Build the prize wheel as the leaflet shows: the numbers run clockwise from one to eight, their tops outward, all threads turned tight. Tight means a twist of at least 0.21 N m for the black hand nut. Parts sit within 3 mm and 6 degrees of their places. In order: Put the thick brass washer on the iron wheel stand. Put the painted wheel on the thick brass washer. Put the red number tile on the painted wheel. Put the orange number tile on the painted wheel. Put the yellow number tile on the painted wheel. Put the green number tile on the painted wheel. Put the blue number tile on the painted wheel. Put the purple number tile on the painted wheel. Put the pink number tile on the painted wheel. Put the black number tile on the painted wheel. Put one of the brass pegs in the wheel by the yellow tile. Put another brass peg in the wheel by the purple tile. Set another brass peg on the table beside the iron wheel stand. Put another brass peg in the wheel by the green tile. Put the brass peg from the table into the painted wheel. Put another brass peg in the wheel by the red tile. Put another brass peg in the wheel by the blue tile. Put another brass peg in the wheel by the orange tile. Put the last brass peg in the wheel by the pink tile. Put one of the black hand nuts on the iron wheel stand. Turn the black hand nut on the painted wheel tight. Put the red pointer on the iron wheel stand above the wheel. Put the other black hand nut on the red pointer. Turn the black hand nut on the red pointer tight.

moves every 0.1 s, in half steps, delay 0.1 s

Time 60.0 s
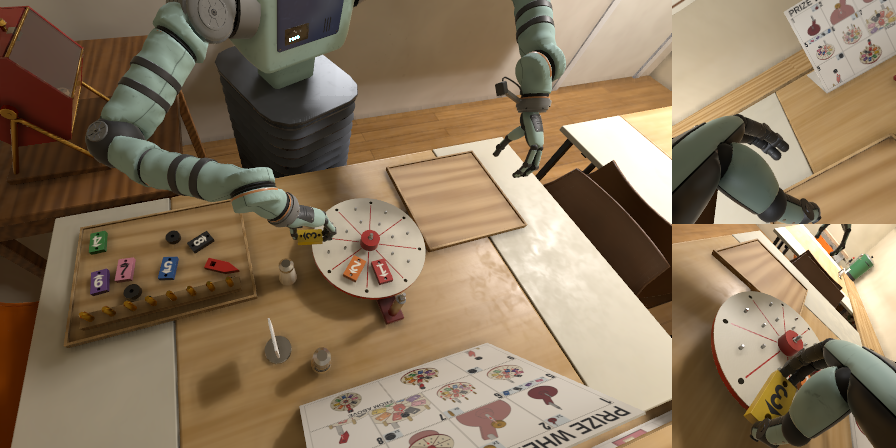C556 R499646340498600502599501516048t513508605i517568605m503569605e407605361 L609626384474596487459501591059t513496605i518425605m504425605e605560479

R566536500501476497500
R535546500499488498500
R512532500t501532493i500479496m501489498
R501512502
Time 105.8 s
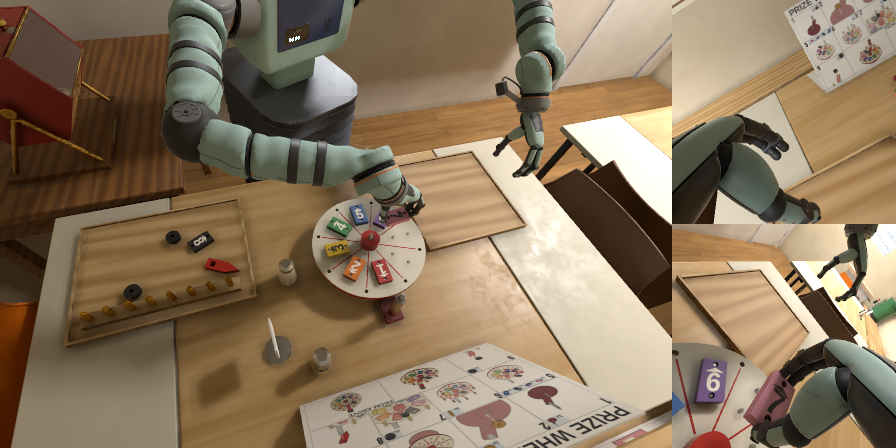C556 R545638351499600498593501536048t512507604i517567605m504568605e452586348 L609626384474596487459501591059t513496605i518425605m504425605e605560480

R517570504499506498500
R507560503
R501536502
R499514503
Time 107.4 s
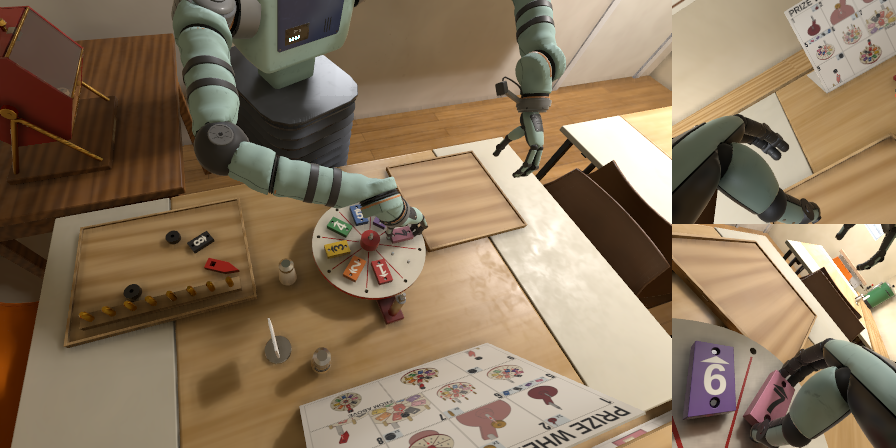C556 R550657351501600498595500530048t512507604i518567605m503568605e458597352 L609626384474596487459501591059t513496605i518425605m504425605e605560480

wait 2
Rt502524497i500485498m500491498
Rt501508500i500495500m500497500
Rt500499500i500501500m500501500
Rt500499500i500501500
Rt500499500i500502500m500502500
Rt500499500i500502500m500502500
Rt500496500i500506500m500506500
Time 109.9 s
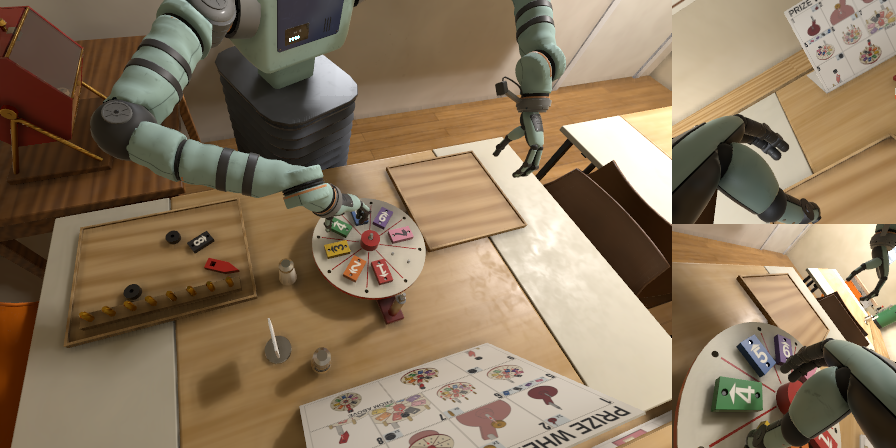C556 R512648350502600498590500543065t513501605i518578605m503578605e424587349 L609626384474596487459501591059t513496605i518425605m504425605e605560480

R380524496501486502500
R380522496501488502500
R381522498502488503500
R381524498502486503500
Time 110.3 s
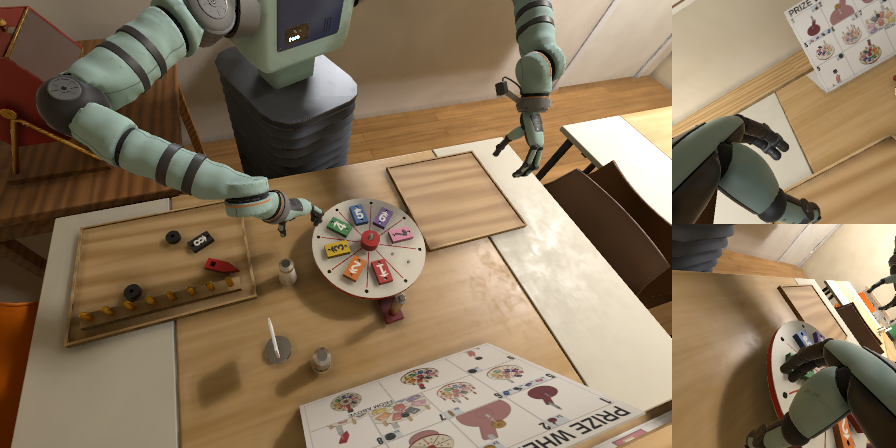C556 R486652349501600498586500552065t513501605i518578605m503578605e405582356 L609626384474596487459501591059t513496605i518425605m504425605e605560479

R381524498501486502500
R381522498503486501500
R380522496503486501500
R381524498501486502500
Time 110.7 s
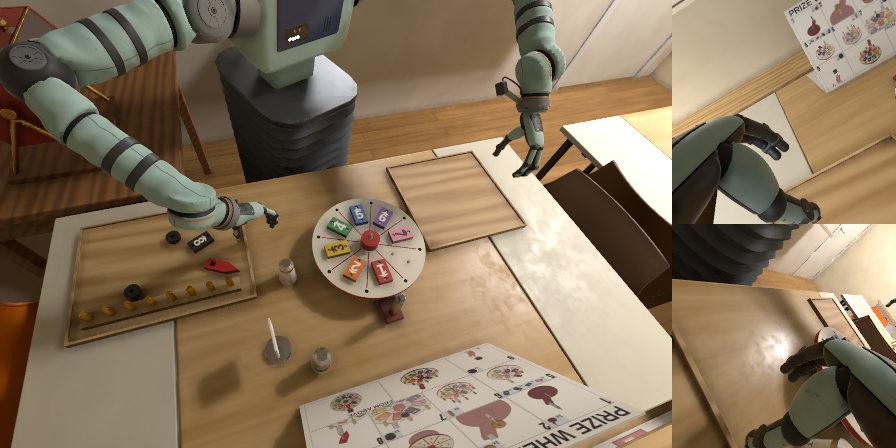C556 R460656349501600499580500560065t513501605i518578605m503578605e392575363 L609626384474596487459501591059t513496605i518425605m504425605e605560479

R381524498501488502500
R386522498501488502500
R405518498501490502500
R429512499499492503500
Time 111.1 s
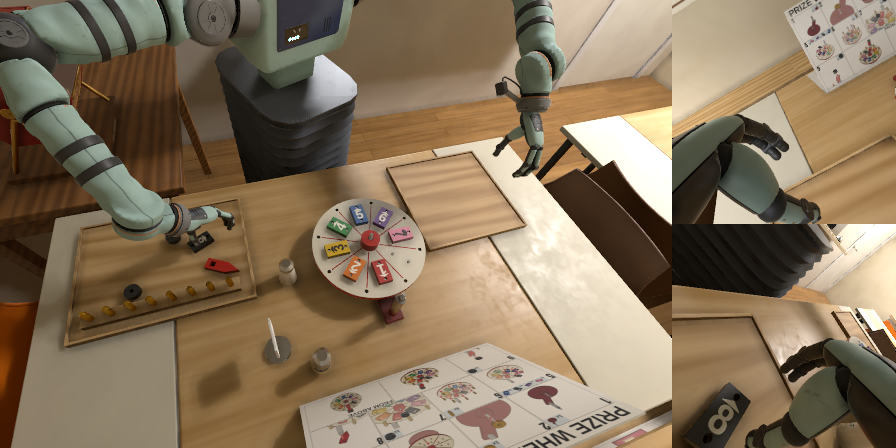C556 R436661348501600500574499567065t513501605i518578605m503578605e386568369 L609626384474596487459501591059t513496605i518425605m504425605e605560479

R462508500
R488504503
hold
hold
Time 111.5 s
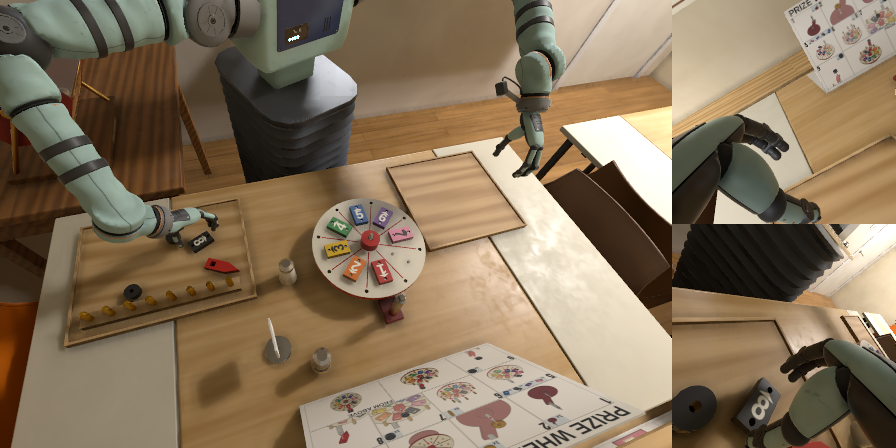C556 R429662348500600500572500569065t513501605i518578605m503578605e385567370 L609626384474596487459501591059t513496605i518425605m504425605e605560479

R501516502
R501530502e505520492
R500532500
R500528500
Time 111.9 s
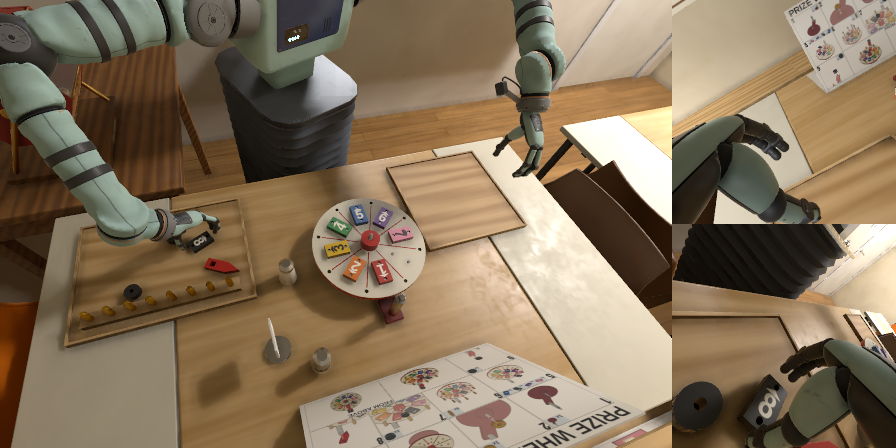C556 R429666348500600500572500569065t513501605i518578605m503578605e385569370 L609627384474596487459501591059t513496605i518425605m504425605e605560479

R499516503
hold
R499502503
hold
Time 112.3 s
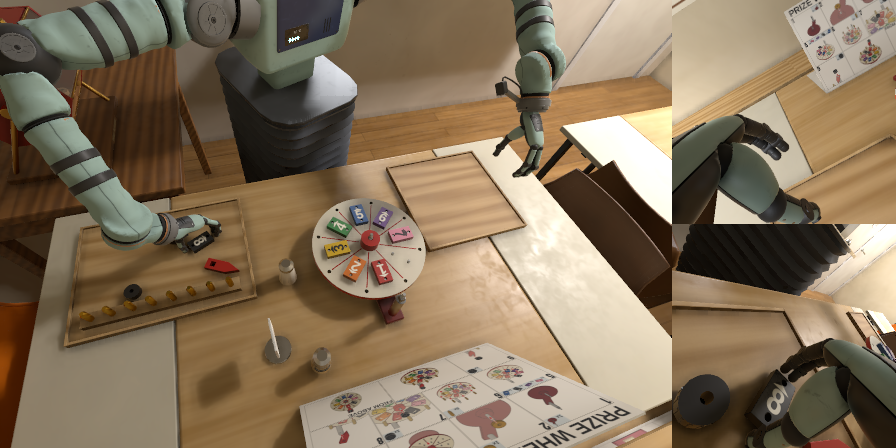C556 R429669348500600500572500569065t513501605i518578605m503578605e386572369 L609626384474596487459501591059t513496605i518425605m504425605e605560479

Rt500503500i500495500m500497500
Rt500505500i500493500m500495500
Ri500493500m500495500
Rt500505500i500493500m500495500
Rt500505500i500494500m500495500
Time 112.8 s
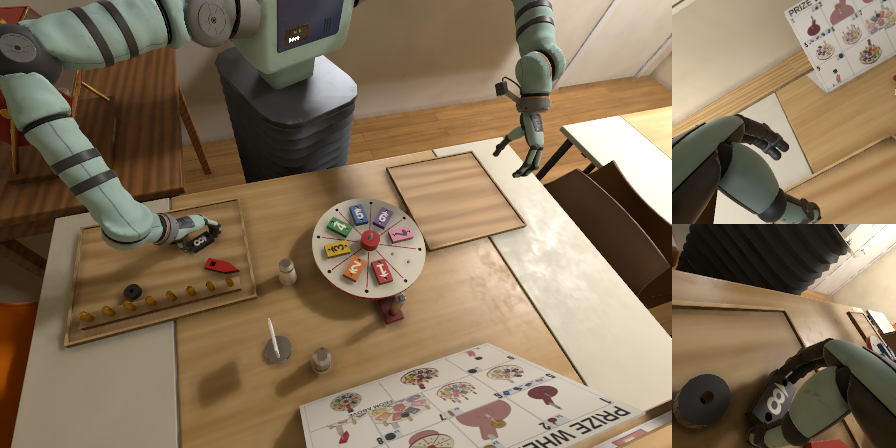C556 R429669348500600500572500569056t513505605i518572605m503574605e386572369 L609626384474596487459501591059t513496605i518425605m504425605e605560479

Ri500498500m500495500
Rt500499500m500495500
Rt500505500i500496500m500499500
Rt501518498i500489499m500496499
Rt502530495i499482497m500493498
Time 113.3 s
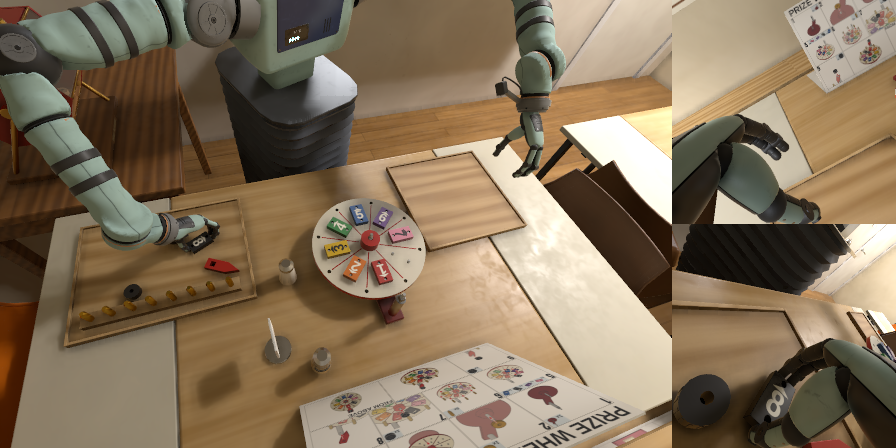C556 R429669348500600500572501569051t513505604i518569605m503569605e386572369 L609626384474596487459501591059t513496605i518425605m504425605e605560479

Rt502532494i499480497m500490498
Rt502532493i499478496m500488498
hold
Rm501489498
hold
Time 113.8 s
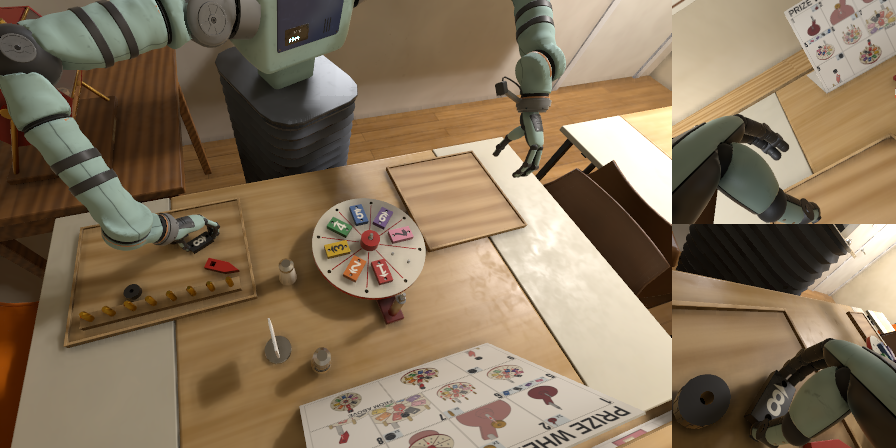C556 R429669348500600500572500569048t513508605i517568605m503569605e386572369 L609626384474596487459501591059t513496605i518425605m504425605e605560479

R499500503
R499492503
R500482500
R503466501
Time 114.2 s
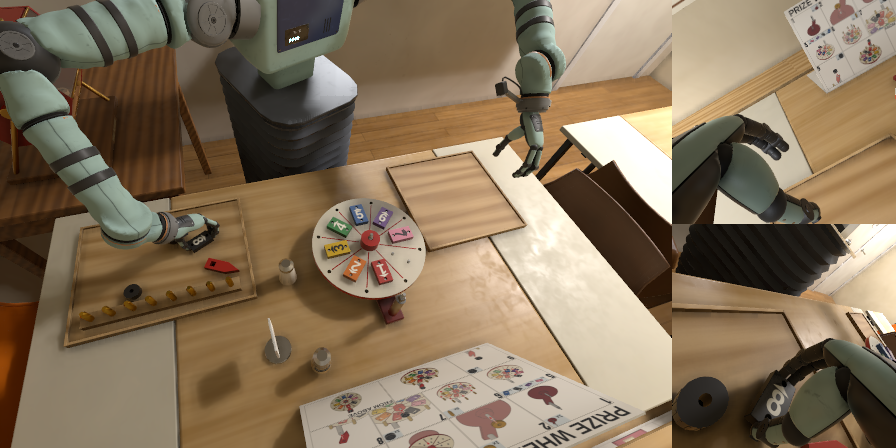C556 R429667348500600500572501569048t513508605i517568605m503569605e385571369 L609626384474596487459501591059t513496605i518425605m504425605e605560479

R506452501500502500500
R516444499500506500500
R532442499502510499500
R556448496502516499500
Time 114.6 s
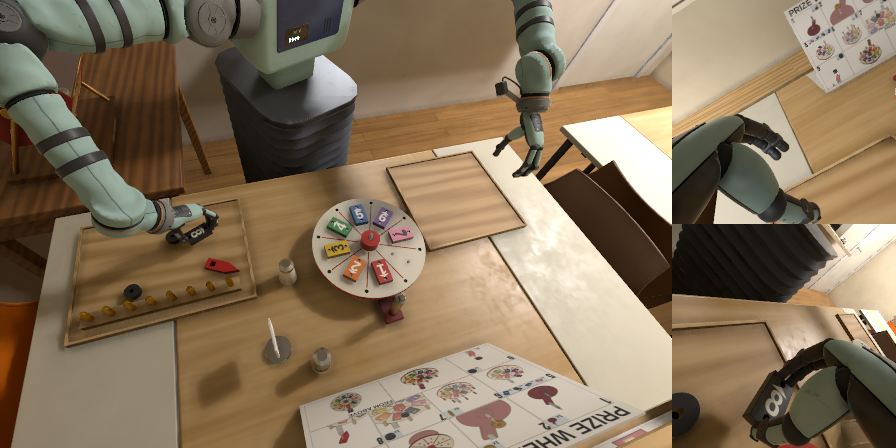C556 R432656348499600499574501567048t513508605i517568605m504569605e386563370 L609626384474596487459501591059t513496605i518425605m504425605e605560479

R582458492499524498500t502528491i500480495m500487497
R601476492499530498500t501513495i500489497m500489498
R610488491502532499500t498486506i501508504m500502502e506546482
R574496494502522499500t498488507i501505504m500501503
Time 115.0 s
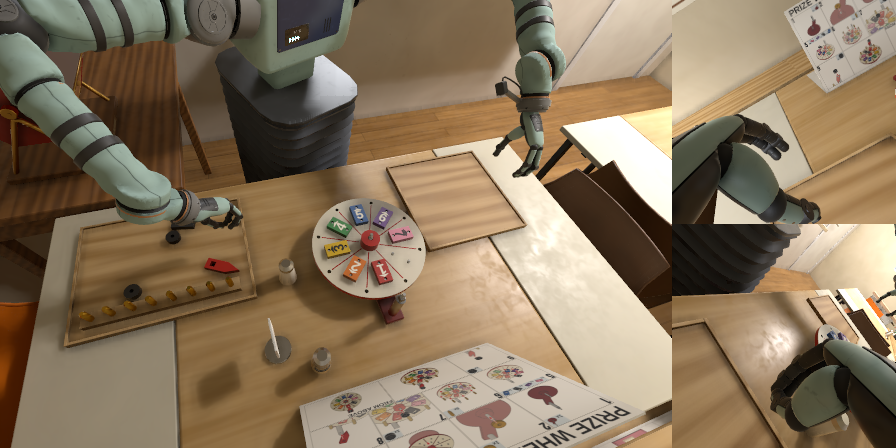C556 R450649346499600500586501552000t514539598i517546602m504552602e387562369 L609626384474596487459501591059t513496605i518425605m504425605e605560479

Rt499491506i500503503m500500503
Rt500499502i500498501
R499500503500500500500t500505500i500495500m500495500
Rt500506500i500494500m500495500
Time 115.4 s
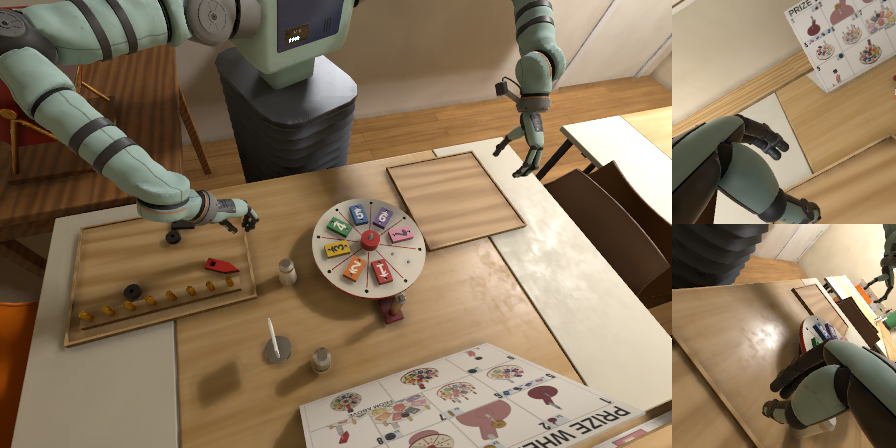C556 R457648345499600501589500546010t513529605i518550605m504553605e388567368 L609626384474596487459501591059t513496605i518425605m504425605e605560479

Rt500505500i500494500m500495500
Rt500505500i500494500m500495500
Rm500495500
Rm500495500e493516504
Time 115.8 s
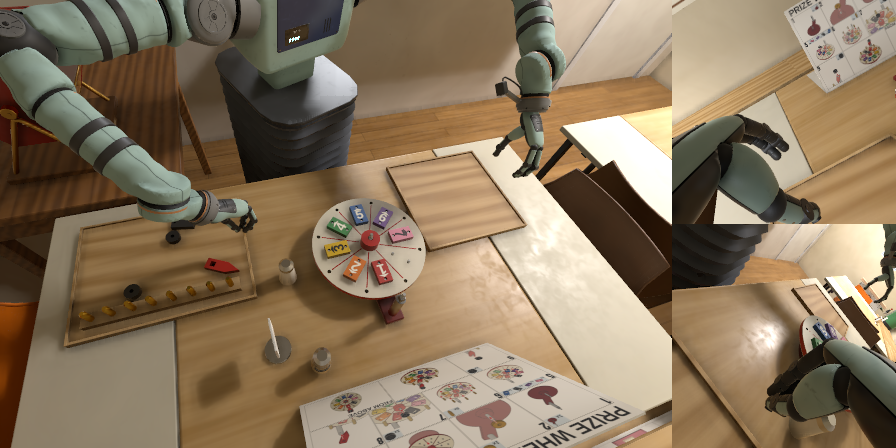C556 R457648345499600501589500546000t513534605i518544606m504547605e388567368 L609626384474596487459501591059t513496605i518425605m504425605e605560479

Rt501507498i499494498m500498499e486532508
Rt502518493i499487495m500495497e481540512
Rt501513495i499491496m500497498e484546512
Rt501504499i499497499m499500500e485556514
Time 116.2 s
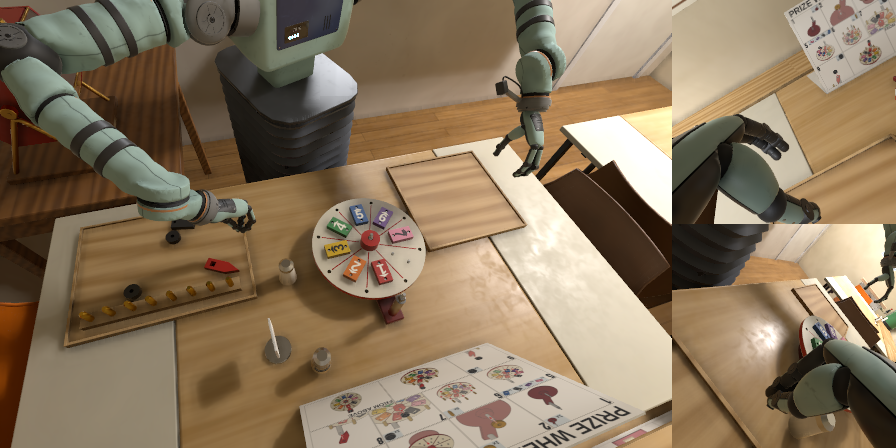C556 R457648345499600501589500546000t512538604i520541605m504543604e385572369 L609626384474596487459501591059t513496605i518425605m504425605e604559479

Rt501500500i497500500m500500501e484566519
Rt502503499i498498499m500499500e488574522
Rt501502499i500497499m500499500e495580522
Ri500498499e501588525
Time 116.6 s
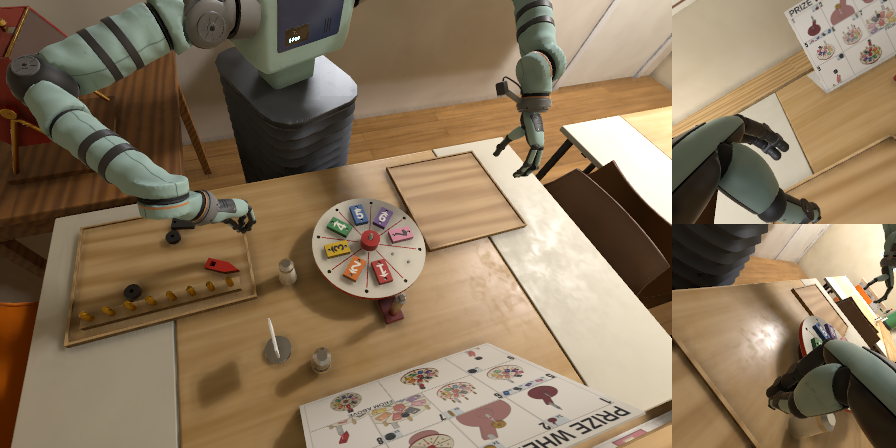C556 R457648345499600501589500546000t511537604i518543606m503544605e382586373 L609626384474596487459501591059t513496605i518425605m504425605e605560480

R491506505500502500500t501500500i500499500m500501500e499582533
R471512513500508500500t501488502i501512503m500512502e484550543
R444520523498514501500t501475502i501528502m499523502e465518557
R423526531498520501500t501466500i500534499m500530500
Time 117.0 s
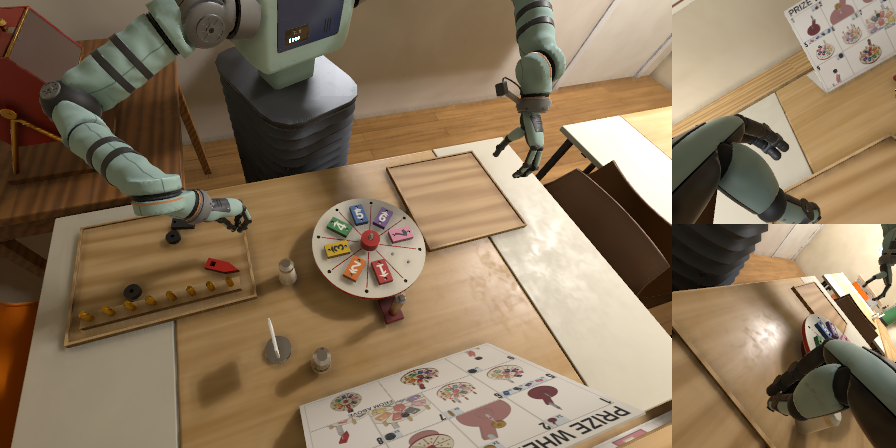C556 R452650347500600501591500542005t511532605i519548607m503550606e380602381 L609627383474596487459501591059t513496605i518425605m504425605e605560479

R410530537500522500500t501472499i499526498
R406534539500522500500i499513497m501514498
R408534538500524500500t501493499i499504499
R410532537500524500500
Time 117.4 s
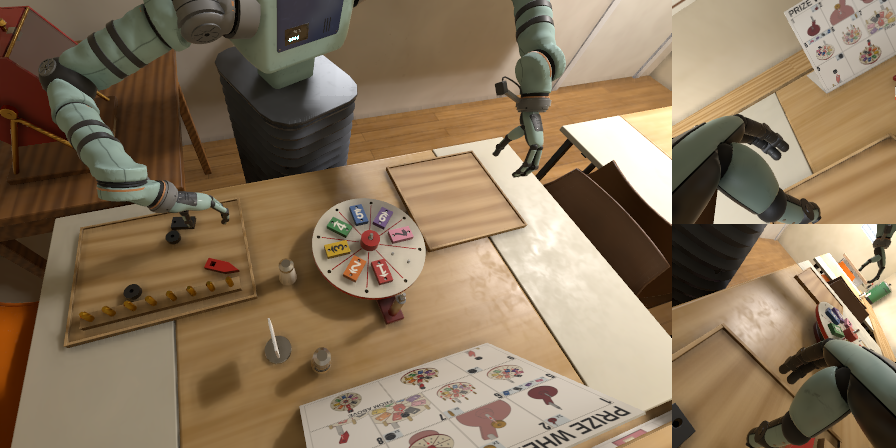C556 R433656354500600500597500526063t513501605i518578606m503577606e369603400 L609626384474596487459501591059t513496605i518425605m504425605e605560479

R418530534499520503500
R435524528499516503500
R455518518500512500500
R479510508
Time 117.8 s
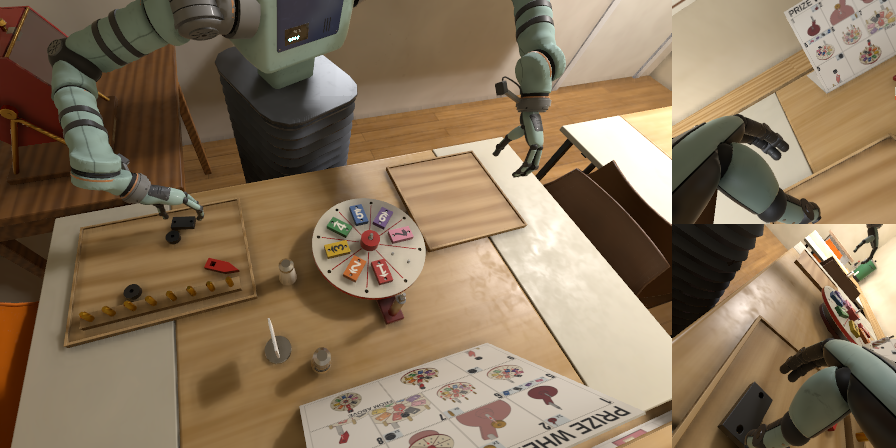C556 R417661361500600500599500511065t513501605i518578606m503578605e365603418 L609626384474596487459501591059t513496605i518425605m504425605e605560479

hold
hold
R501516502
R501530502e510524501
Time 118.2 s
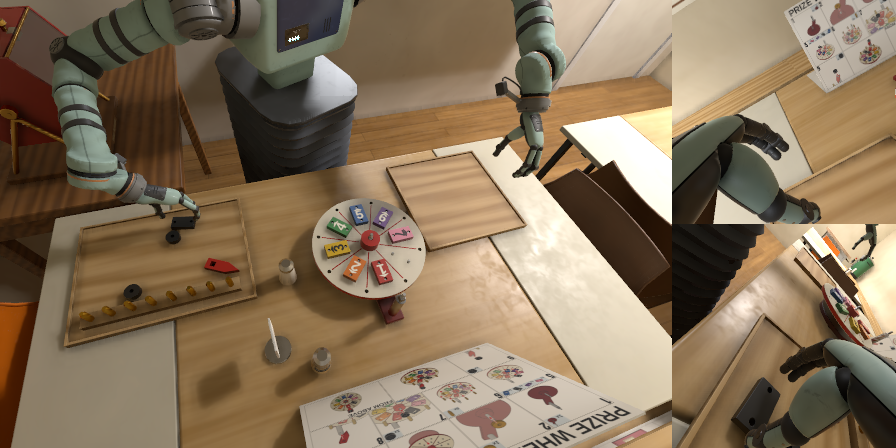C556 R415662361500600500600500510065t513501605i518578606m503578605e365603421 L609626384474596487459501591059t513496605i518425605m504425605e605560479

R501534502
R501528502
R499516503
hold
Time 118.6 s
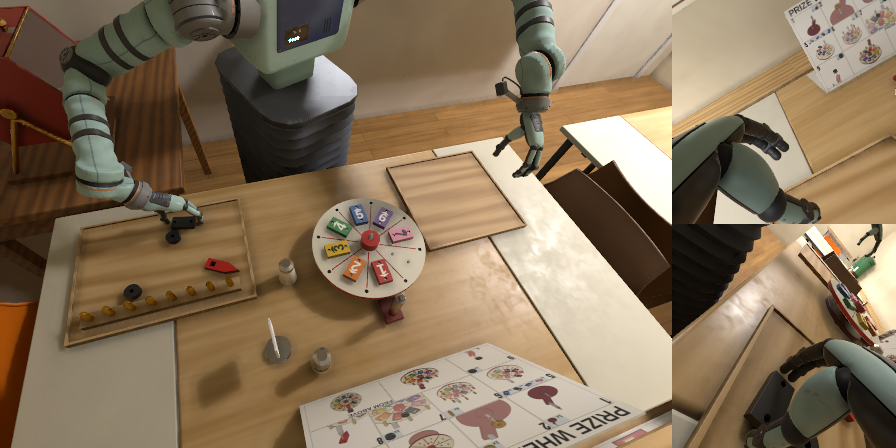C556 R415669361500600500600500510065t513501605i518578606m503578605e367608421 L609626384474596487459501591059t513496605i518425605m504425605e605560479

R501502502
hold
R500498500
R498486501
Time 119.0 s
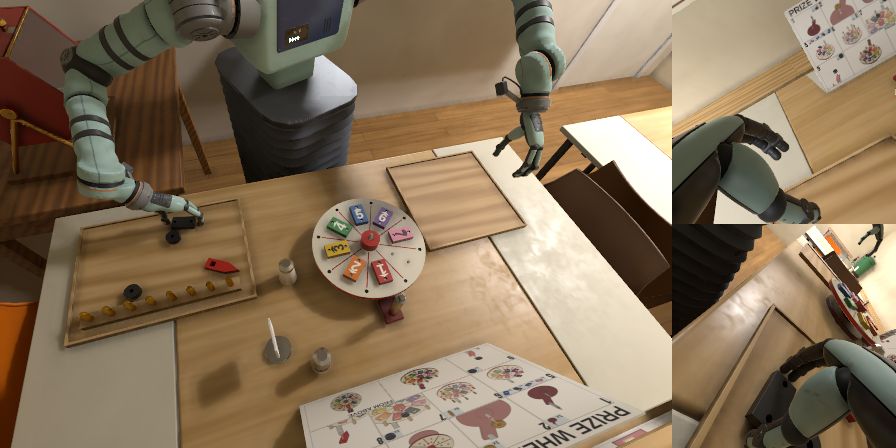C556 R416669361500600500599500510065t513501605i518578606m503578605e367608421 L609626384474596487459501591059t513496605i518425605m504425605e605560479

R499474503
R499472503
R499474503
R499486503
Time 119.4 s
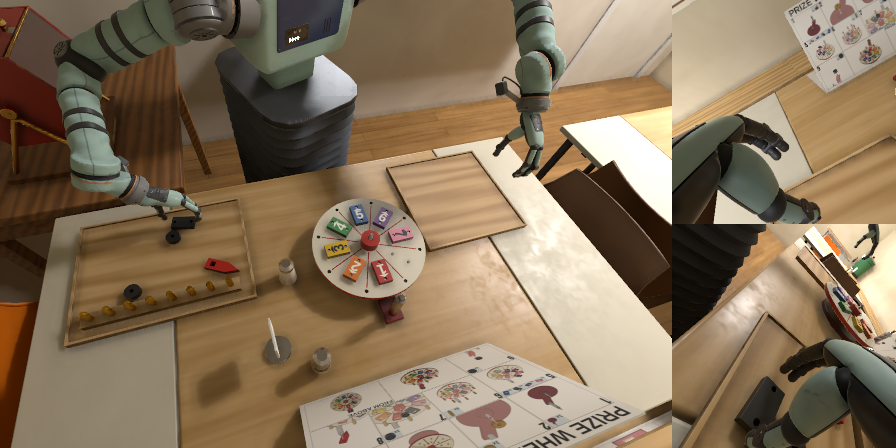C556 R415663361500600500600500510065t513501605i518578606m503578605e365605421 L609626384474596487459501591059t513496605i518425605m504425605e605560479

hold
hold
R499516498
R499530498
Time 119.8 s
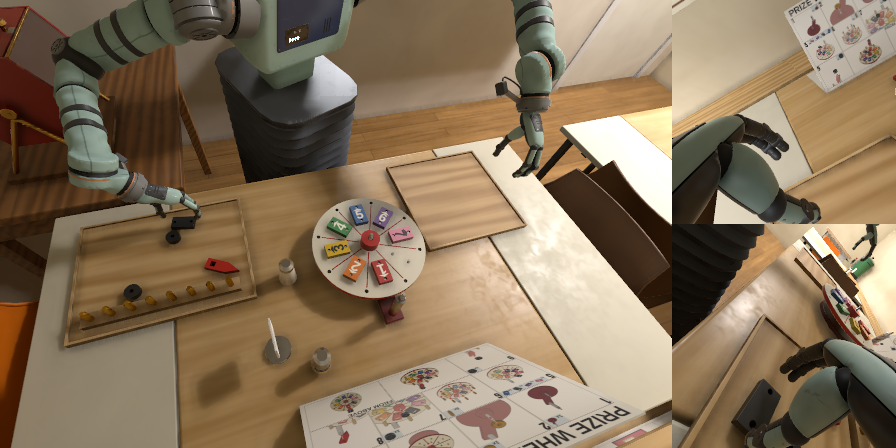C556 R415662361500600500599500510065t513501605i518578606m503578605e365604421 L609626384474596487459501591059t513496605i518425605m504425605e605560479

R500532500
R501528502
R499518503
hold
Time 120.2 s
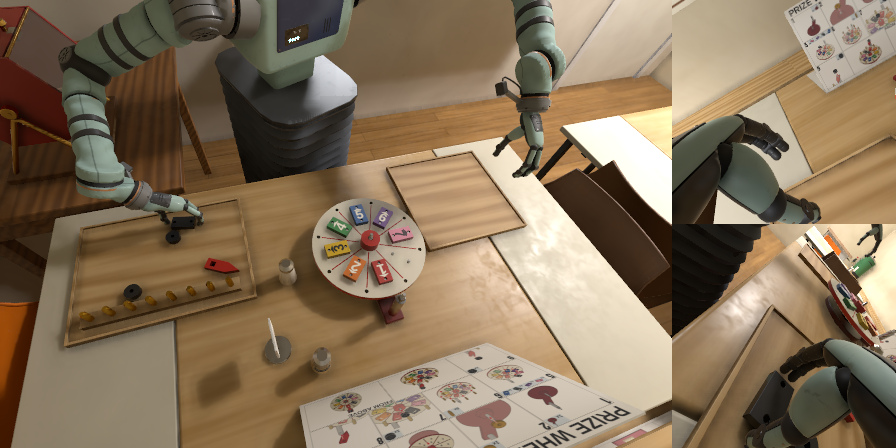C556 R415669361500600500599500510065t513501605i518578606m503578605e366608421 L609626384474596487459501591059t513496605i518425605m504425605e605560479

hold
R498486501
R498474501
R499472503
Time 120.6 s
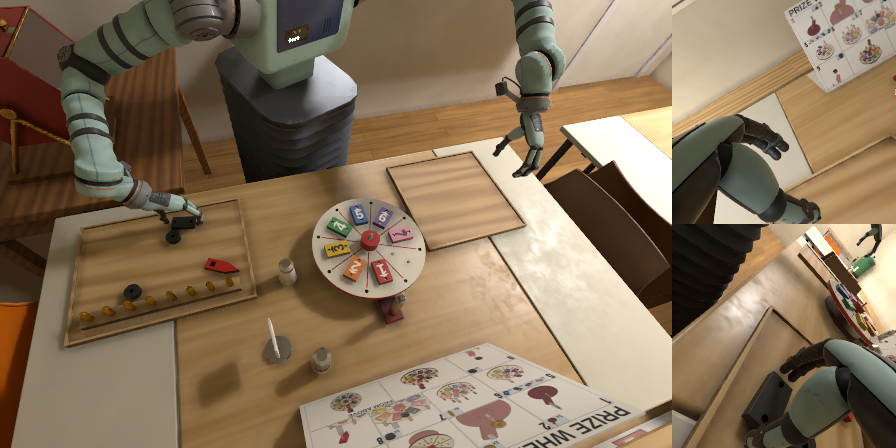C556 R415667361500600500599500510065t513501605i518578606m503578605e366607421 L609626384474596487459501591059t513496605i518425605m504425605e605560479

R501474502
R500484500
hold
R499502503
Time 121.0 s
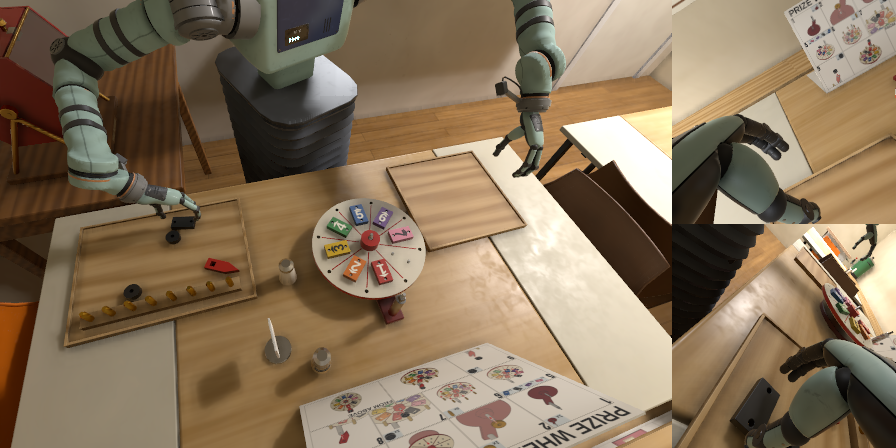C556 R415662361500600500599500510065t513501605i518578606m503578605e365604421 L609626384474596487459501591059t513496605i518425605m504425605e605560479

hold
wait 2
R498516501
R498530501
R500532500
